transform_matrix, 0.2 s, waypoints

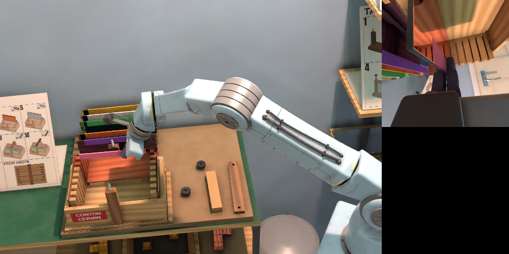R 786 22 160, 46 28 -85, -52 85 0, 2. Base. Camera 40 873 1218, 39 -64 -66, -88 -46 -7
matrix: -0.721 -0.521 0.456 0.786 -0.442 0.853 0.277 0.022 -0.533 -0.002 -0.846 0.160; gripper: 0.002
base: 0.000 0.000 0.000

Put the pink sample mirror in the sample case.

matrix: -0.720 -0.522 0.457 0.785 -0.441 0.853 0.278 0.022 -0.535 -0.002 -0.845 0.147; gripper: 0.000
